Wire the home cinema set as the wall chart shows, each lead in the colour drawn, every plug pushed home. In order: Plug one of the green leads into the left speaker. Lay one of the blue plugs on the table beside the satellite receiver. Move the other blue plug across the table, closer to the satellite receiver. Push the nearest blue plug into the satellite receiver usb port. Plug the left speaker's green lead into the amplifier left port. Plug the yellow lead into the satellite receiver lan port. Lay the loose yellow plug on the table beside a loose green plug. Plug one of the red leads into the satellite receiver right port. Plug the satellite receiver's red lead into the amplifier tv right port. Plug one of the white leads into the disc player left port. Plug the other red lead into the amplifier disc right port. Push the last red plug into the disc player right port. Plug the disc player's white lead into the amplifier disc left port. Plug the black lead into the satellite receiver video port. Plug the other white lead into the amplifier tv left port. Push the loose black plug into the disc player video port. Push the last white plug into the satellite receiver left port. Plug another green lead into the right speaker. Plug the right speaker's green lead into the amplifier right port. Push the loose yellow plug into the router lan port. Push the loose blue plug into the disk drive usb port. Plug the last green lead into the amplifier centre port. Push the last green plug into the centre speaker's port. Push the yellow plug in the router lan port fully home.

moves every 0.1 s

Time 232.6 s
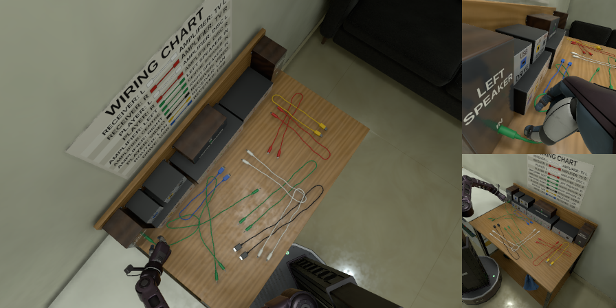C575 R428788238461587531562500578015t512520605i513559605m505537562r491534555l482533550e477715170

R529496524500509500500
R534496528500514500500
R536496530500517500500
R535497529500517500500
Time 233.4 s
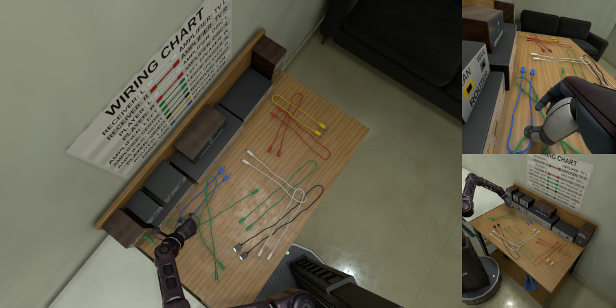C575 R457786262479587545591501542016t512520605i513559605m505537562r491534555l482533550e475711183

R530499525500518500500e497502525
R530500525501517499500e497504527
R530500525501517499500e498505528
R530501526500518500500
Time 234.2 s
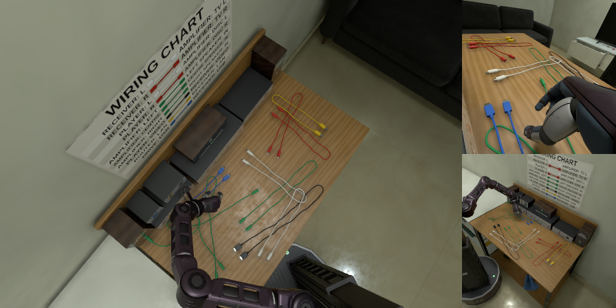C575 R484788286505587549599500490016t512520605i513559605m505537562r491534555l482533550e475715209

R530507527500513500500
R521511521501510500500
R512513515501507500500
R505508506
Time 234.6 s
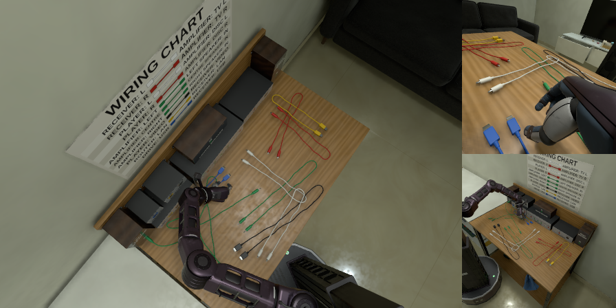C575 R492793294512587549597500477016t512520605i513559605m505537562r491534555l482533550e477721221

hold
hold
R500499499
R501501501
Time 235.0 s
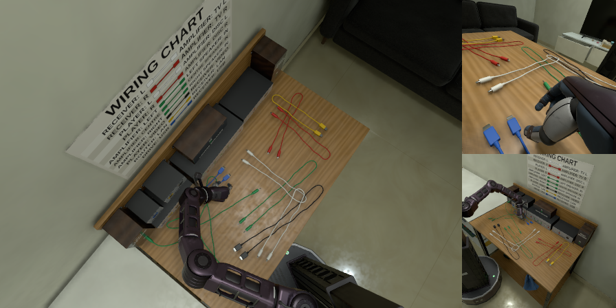C575 R492793294512587549597500477016t512520605i513559605m505537562r491534555l482533550e477721222

R503510508
R505519515
R505522516500501501500
R505521513
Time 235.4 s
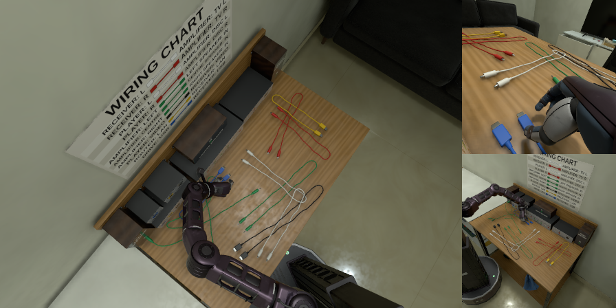C575 R494801300512587549597500476016t512520605i513559605m505537562r491534555l482533550e479728227

R503517507500500500500
R501514502
R501508499
hold
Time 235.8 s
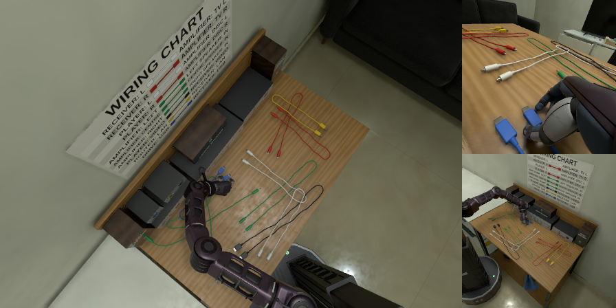C575 R494806302512586549597500476016t514520604i513559605m505537562r491534555l482533550e481733230

hold
Rt499505500i500496500
hold
Rt499506500i500496500
Rt499506500i500495500
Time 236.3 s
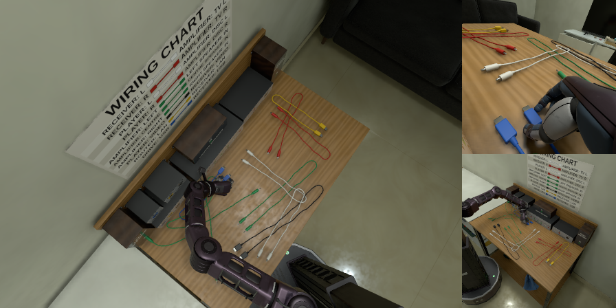C575 R494806302512587549597500476012t514521605i513556605m505537562r491534555l482533550e481733230

hold
Rt498507499i500495500
Rt498504499i500497499
Rt499508498i501493498m500500499r500500499l500500499
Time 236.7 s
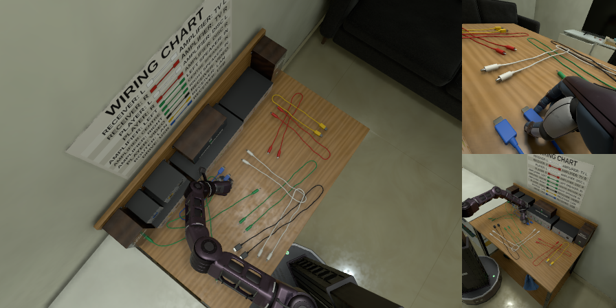C575 R494806301512587549597500476008t514524605i513554606m505537562r491534555l482533550e481733230

Rt500512496i502488496m500500497r500500497l501500498
Rt500513496
R501500499t500513496i502488496m500500497l501500498
R501497499m500500497r500500498l501500498
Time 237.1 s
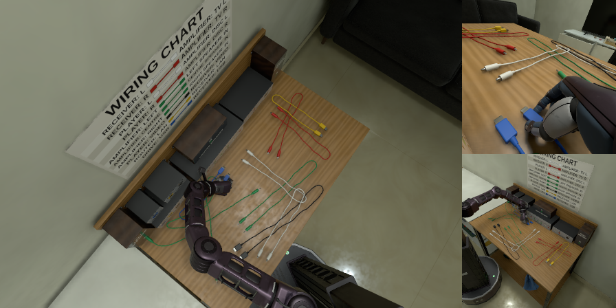C575 R494806302512587549597500476006t514526604i514553605m505537559r492534553l483533548e481733230

R501493499r500500498
R501489499t500508498i500492498m500500497r500500498l500500498
R501487499t501505499i500495499r500500498l500500498
R501486499r500501498l500501499
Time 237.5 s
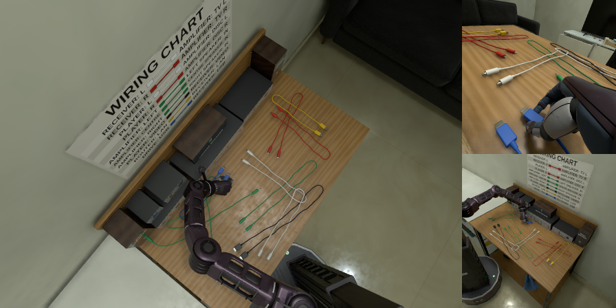C575 R494802302512587548597500476006t513526604i513553605m505537556r492534550l482533545e480730230

R501486499r500501499
R501491499l500501500
hold
hold
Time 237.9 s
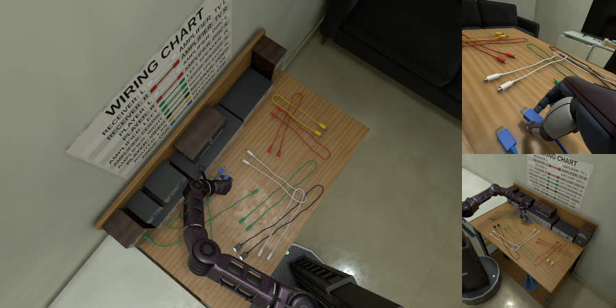C575 R494799302512587548597500476007t513526605i513553605m505537555r492534549l482534545e480727229

hold
hold
hold
hold
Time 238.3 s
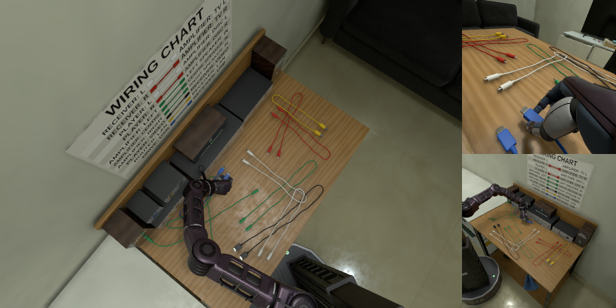C575 R494799302512587548597500476007t513526605i513553605m505537555r492534549l482534545e480728229

R502491498t503507498i501493498m500500501
R504481496t503508498i501492498r500501500
R508470493t502509498m500500499r500501499l500501499
R512464491i501491497e500468490
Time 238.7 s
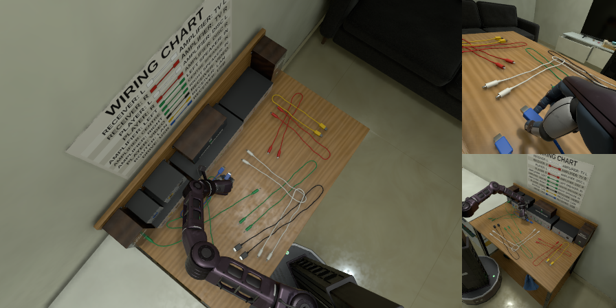C575 R496792300512587548597500476006t515526605i513553606m505537556r492535549l482534545e479721226

R513463490t501509498i501490497r500501498
R513467491t501511497i502488496m500501499l500500499
R508480494t501513496i502488496m500501499
R503493497t501515495i502486495
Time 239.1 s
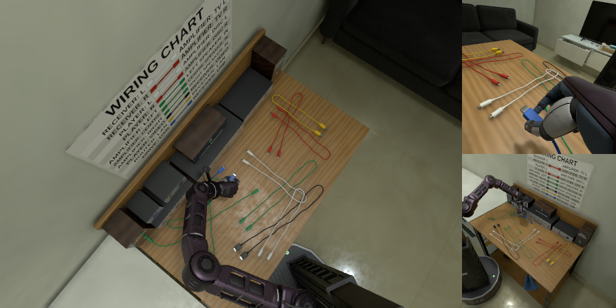C575 R501779297511587549597500476006t515526605i513552605m505538554r492536548l482535543e480709221

Rt501513496i502488496m500500499
Rt500508498i501492498
hold
B499500504
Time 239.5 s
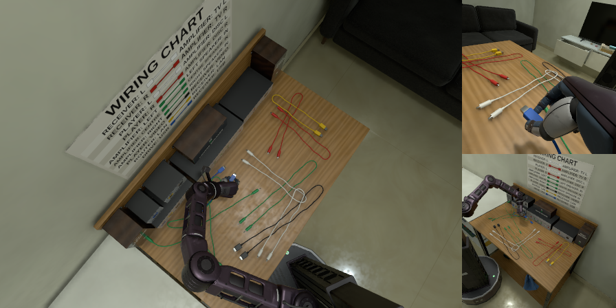C575 R501778297512587548597500476006t514526605i513553605m505538553r492536547l482535543e479709221

Rt501508498 B496499514
B491497528
B486496541
B483494553
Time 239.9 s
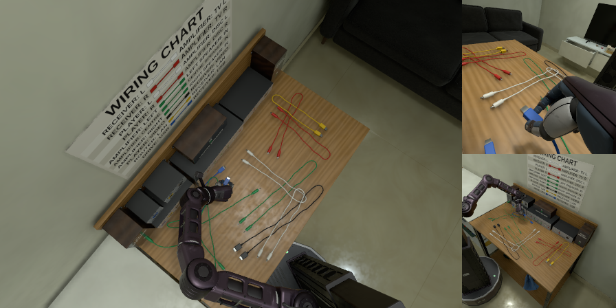C575 R493778292508587549599500484006t514526605i513553605m505538553r492536547l482535543e478710215

B480493562
B478493569
B478493572
B478492571
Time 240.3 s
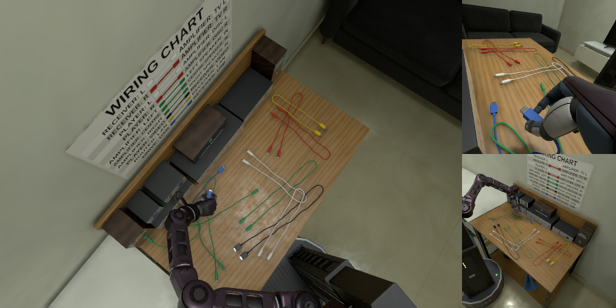C575 R476778279498587550600500504006t514526605i513553605m505538553r492536547l482535543e477710200

B478492567
B480493561
B484495552
B488496539
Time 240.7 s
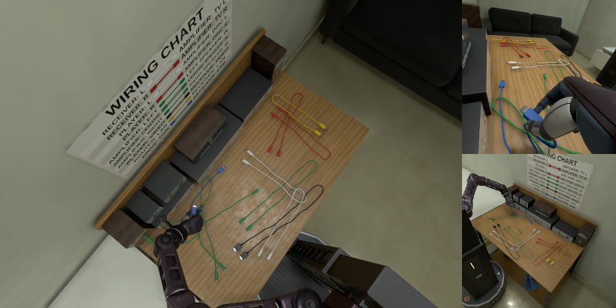C575 R463778264489587549597500523006t514526605i513553605m505538553r492536547l482535543e478710187

B492497526
B496499512
hold
hold
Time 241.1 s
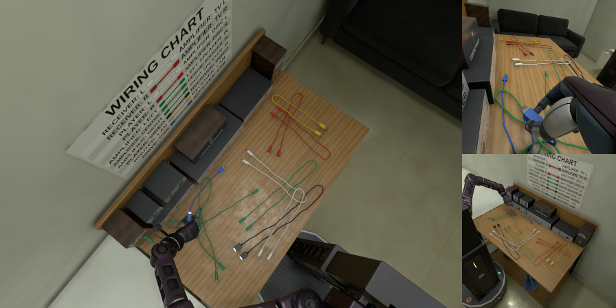C575 R460778259487587548596500527006t514526605i513553605m505538553r492536547l482535543e479710183

hold
hold
hold
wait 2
R497505495500494500500
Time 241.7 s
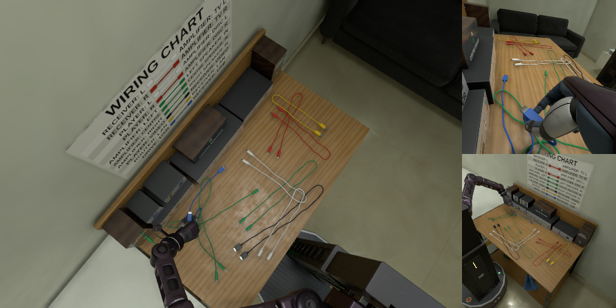C575 R460778259487587548596500527006t514526605i513553605m505538553r492536547l482535543e479710183

R493510491500487500500
R491512489500484500500
R491512489500483500500
R492511490500482500500
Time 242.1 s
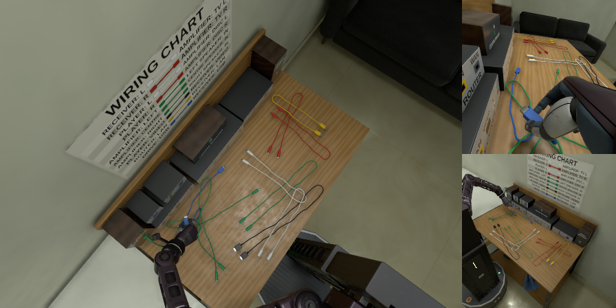C575 R456784255477587544588500547006t514526605i513553605m505538553r492536547l482535543e480711178

R492510490500481501500
R493510491500482501500
R493510491500482500500
R493510492500482500500
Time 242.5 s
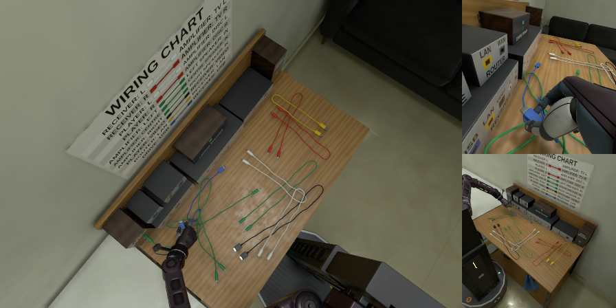C575 R452788251465587536572500570006t514526605i513553605m505538553r492536547l482535543e481711173

R492510492500481500500
R492510491500481500500
R491510492500482500500
R488512494499482500500
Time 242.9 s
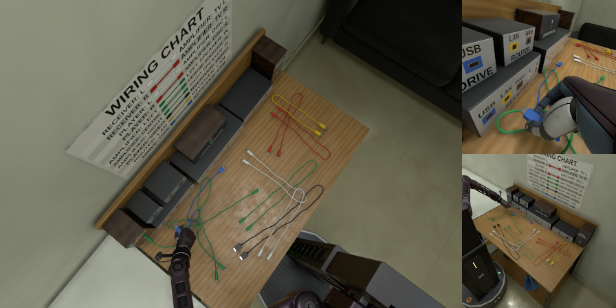C575 R448793247457587525550499587006t514526605i513553605m505538553r492536547l482535543e481713170

R484512497499483501500
R483510504500489501500i501490497
R483507509t502511497i502488496
R490503507t501508498i501491497
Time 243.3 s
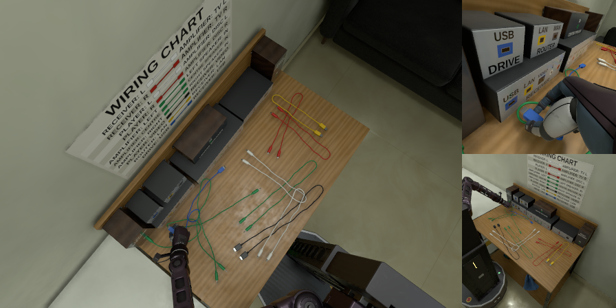C575 R440798248453587517534500594006t514526605i513552605m505538553r492536547l482535543e479717174

hold
R501499500
hold
hold
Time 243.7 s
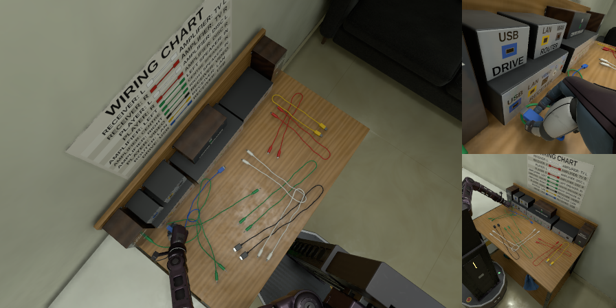C575 R439798249453587517535500594006t514526605i513552605m505538553r492536547l482535543e479718175

R498500502500498502500
R495500504500497504500
R495500505500498503500
R497499503
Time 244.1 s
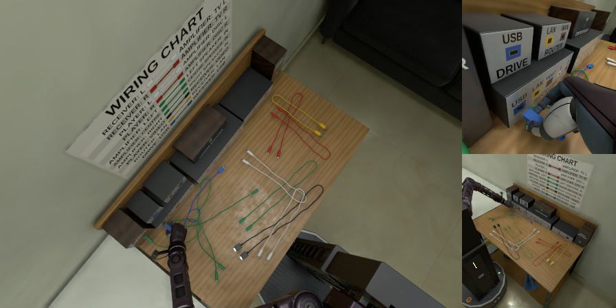C575 R437798250449585516532501595006t514526605i513552605m505538553r492536547l482535543e478719176

R498499502500501500500
R498499501500503500500
R497500501500504500500
R497500501500504500500
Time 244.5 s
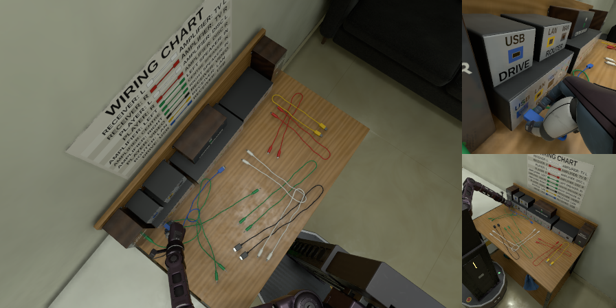C575 R436798251450585518535501594006t514526605i513552605m505538553r492536547l482535543e478719177

Rt499509497i501492498
Rt499510497
Rt500511497i502490497
Rt501509497i501491497
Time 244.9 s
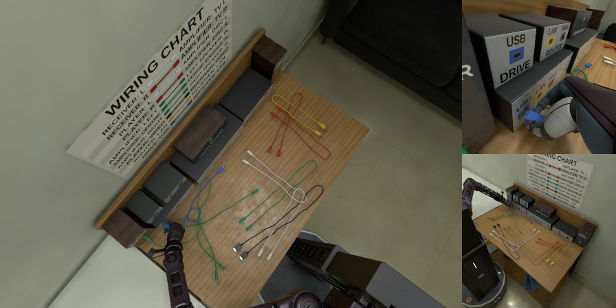C575 R435798251451585519537501593005t512527604i513553605m505538553r492536547l482535543e478720177

Rt501508498
R502499499500499501500t501507498i501492498
R504499498500497501500i501493498m500500501
R506499497500497500500t501507498r500500501l500500501
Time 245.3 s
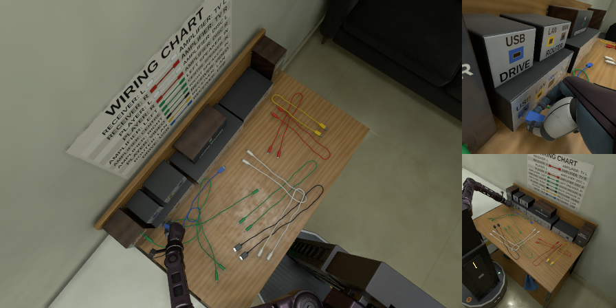C575 R436798251450585518535502594005t512527604i513553605m505538553r492536547l482535543e478719177

R507499497500497500500m500499502
R506499498500497500500t501506498i501494498
Rr500499501
Rt501506499m500500501l501499501
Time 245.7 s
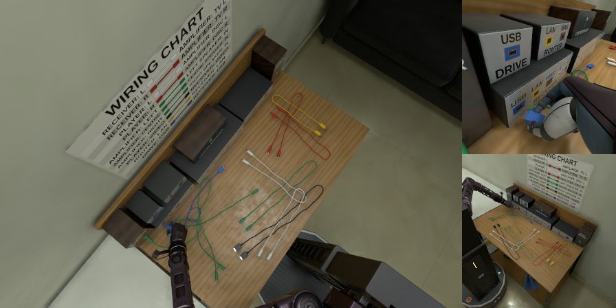C575 R438798250449585516532501595005t512527604i513553605m506537555r492536549l481535544e479719176

Ri501494499
hold
R500500499500503500500m500500501
R500500499500507500500
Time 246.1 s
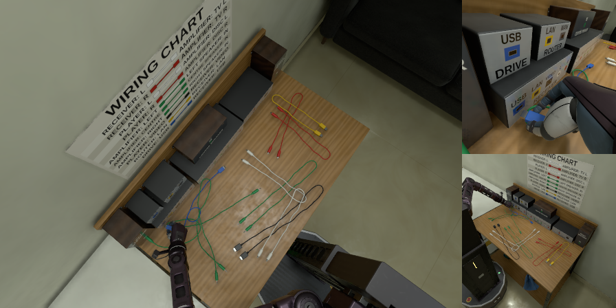C575 R437798250449585516533502594005t512527605i513553606m506537555r492535549l482534545e479719176

R499499500499509501500
R499499500499510501500
R500500500499511501500
R500500500499510501500
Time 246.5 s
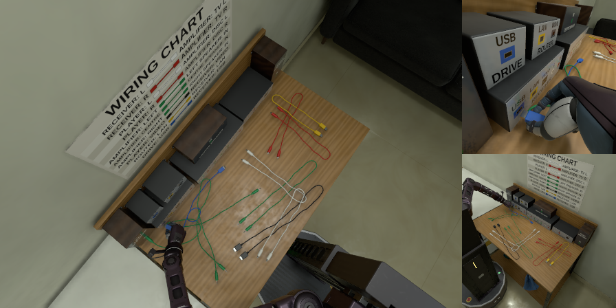C575 R437798250452584523547503588005t512527605i513553606m506537556r492535549l482534545e478720176

R499499500499510501500
R499499500499510501500
R499499501500508500500
R499499502
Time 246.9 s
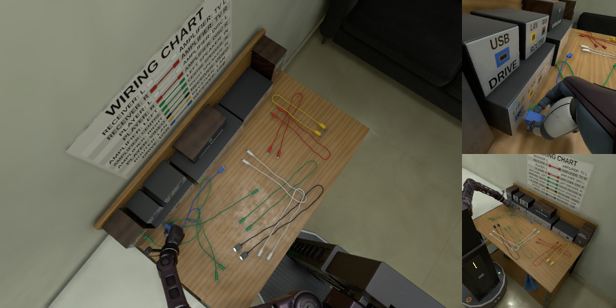C575 R436798251454584529559504581005t512527605i513553606m506537556r492535549l482534545e478721177

R498499502500501500500
R497499501500502501500
R497500501500503501500
R496500502499504500500t502508498i501492498
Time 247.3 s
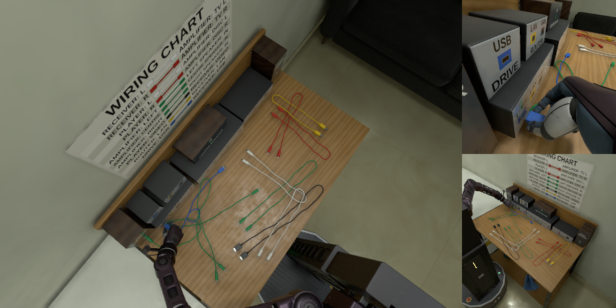C575 R435798251455584530561505579005t511527605i513553606m506537556r492535549l482534545e478722178

Rt502509497i501491497m500500499
R498500501500501500500t503508498i501492498
Rt502508498i501491498l500501499
R500499500t503510497i502490497m500501499r499501499
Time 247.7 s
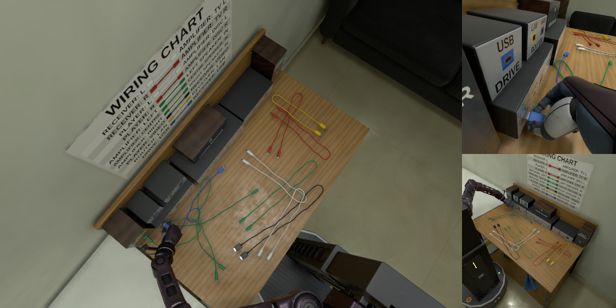C575 R434798252456585531564505577004t511528604i513553606m506537555r492535549l482534545e477723179

Rt503511497i502488496m500501498
Rt503513496i502487495r500501498l500500499
R499500501t504516495i503483494
R496500501500502499500t505525489i505475488
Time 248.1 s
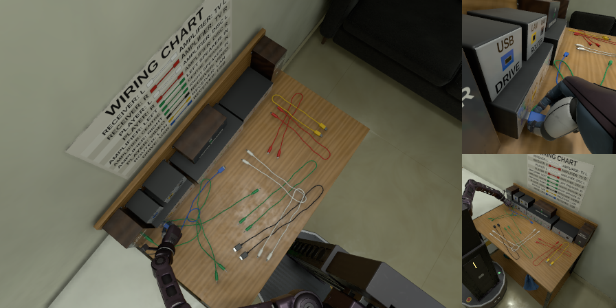C575 R434798252456585531564505577004t510528604i513552605m506538553r492536548l482535544e477723179

R493499502501504497500t506529487i506472486
R492500502502502499500t506528487i505471486
R493501502502500502500
R494501501501499503500
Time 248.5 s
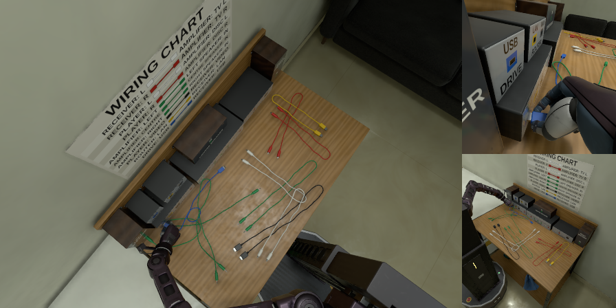C575 R433798253459585534567502574001t506531603i513553606m506538553r492536547l482535543e477726181

hold
hold
hold
R493500499t511531483i507463478l500501499
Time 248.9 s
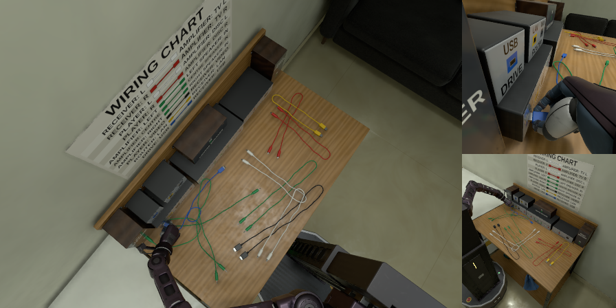C575 R433798253458584534567503574001t505532602i513554606m506538553r492536547l482535543e477726181

R491500499t512532482i508462477
R489501499i508461476
R489501499
R490501501
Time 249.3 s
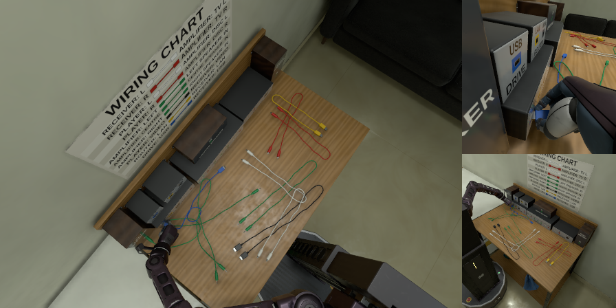C575 R431798253459584535567502574000t503537600i512557606m506538553r492536547l481536542e477727182

R490501503
hold
R490502502
hold
hold
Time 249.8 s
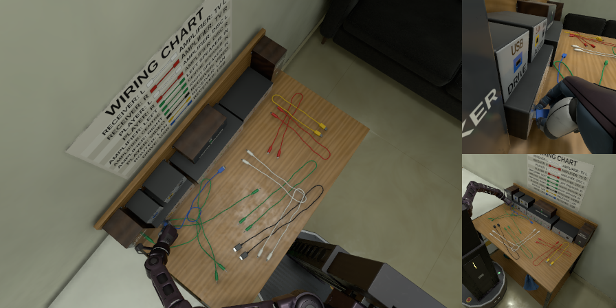C575 R431798252459584535568502573000t503538600i512558606m506538553r492536547l482536542e476727182

R502503498t513522488i508460479l500499501
R513503493501498501500t511508497i505473490m500499503r500499501l500500502
R519503490500502497500t508491503i500492498m500500506r500498506l501498505
R521501488498506495500t507487502i499502499m500499508r500499505l501498506
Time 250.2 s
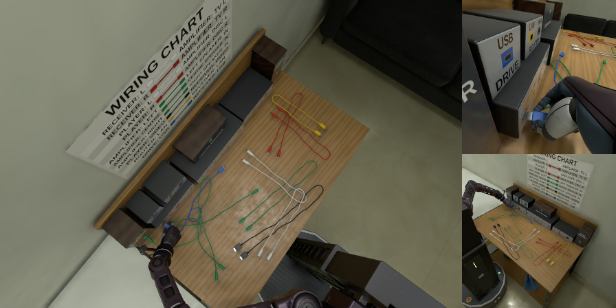C575 R435799251460585535568501573003t507529603i513553605m506537556r492535549l482535545e477725178

R514500492t507490501i500505500r500499503
R506500498500502498500t506492501r500500502l500499503
Rt502497501i500504501m499500502
R501500500500500500500t499500500r500500502l500500501
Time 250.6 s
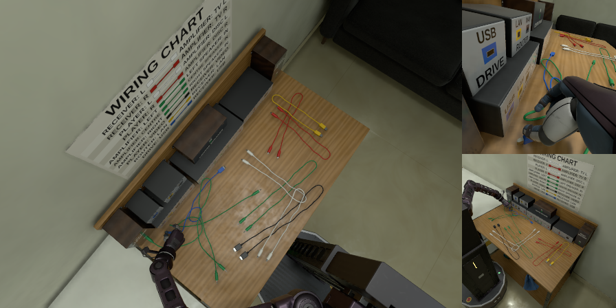C575 R439799249465587536571500570015t514519605i513557605m505536562r492534553l482532550e478724177

Rt498502500i499503500r500500502
hold
R501499500t500505500i500496500
Rt500505500i500496500
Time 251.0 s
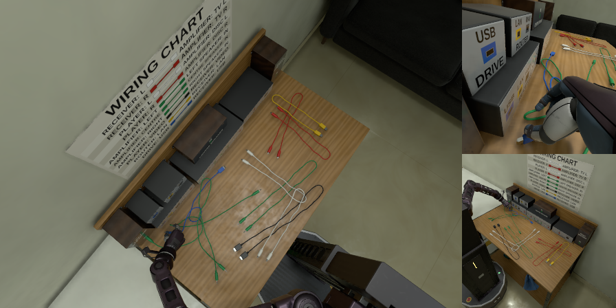C575 R439799249465586536571500570013t513522605i513558605m505536563r492534555l482533550e478724177

R501499501t500505500i500495500
Rt500504500i500495500
Rt500504500i500495500
Rt500504500i501495500
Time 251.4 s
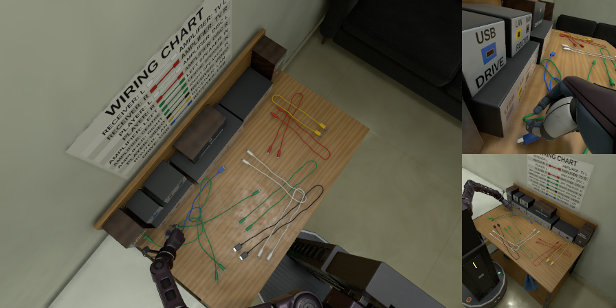C575 R439799249465586536571500570004t513527605i513552605m505536563r492534555l482533550e478724177

Rt500504500i501495500
Rt500505500i501495500
Rt500505500i500495500
Rt499505500i500495500
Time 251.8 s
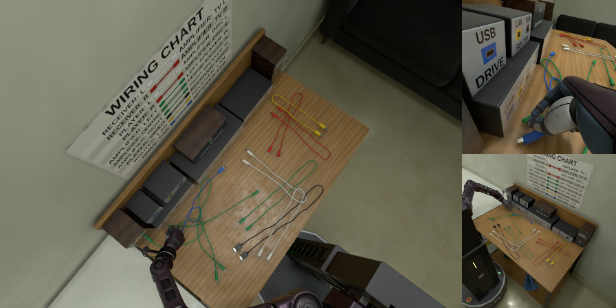C575 R439799249465586536571500570000t513533605i514546606m505536563r492534555l482533550e478724177

Rt499505500i500495499
Rt500506500i501495499
R500498500t500507499i501495498
R498498501i501497499
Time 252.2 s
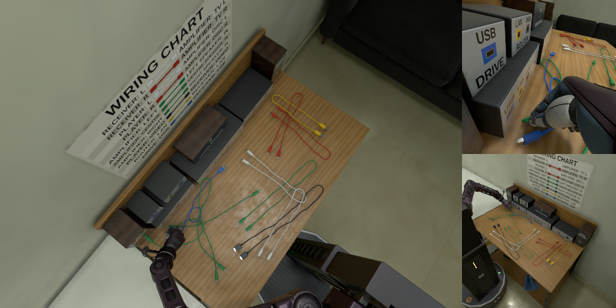C575 R439799249465586536571500570000t512535606i514544606m505536563r492534555l482533550e478724177

R496499501t501511497i501491497m500500499l500500499
R496500502t502517494i503484494m501500497r500500498l501500498
R495500502t503523490i504477489
R495500501t503524490m500500497r500500498l501500498
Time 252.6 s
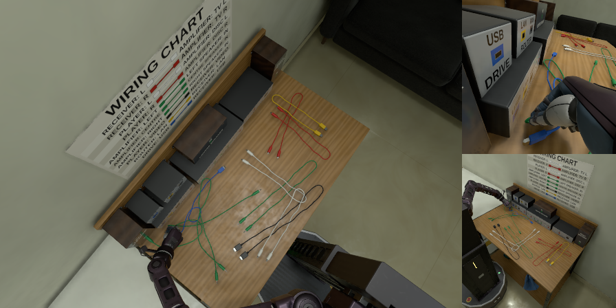C575 R436799250465586536571500570000t511537605i514543605m505537561r492534554l482533549e477725178

R496499500i504478489m500500497r500500498l501500498
R498500501r500500498l500500498
R500501502m500500497r500500498l500500498
R500500502r500500498l500500498
